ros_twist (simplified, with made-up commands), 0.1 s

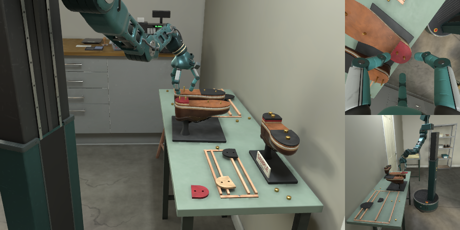R 159 584 230, 1 0 -100, -91 -41 -1, 62, tips 0 -39 152, 34 20 152, -34 20 152. Base. Camera 496 -696 657, -26 89 -39, 95 29 3

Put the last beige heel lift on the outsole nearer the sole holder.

twist: {linear: {x: -0.005, y: 0.006, z: 0.055}, angular: {x: 0.00, y: 0.00, z: 0.00}}
gripper: {position: 0.063}
thumb: {thumb_x: 0.000, thumb_y: 0.000, thumb_z: 0.000}
index: {index_x: 0.000, index_y: 0.000, index_z: 0.000}
middle: {middle_x: 0.000, middle_y: 0.000, middle_z: 0.000}
cmd_vel: {linear: {x: 0.000, y: 0.000}, angular: {z: 0.00}}
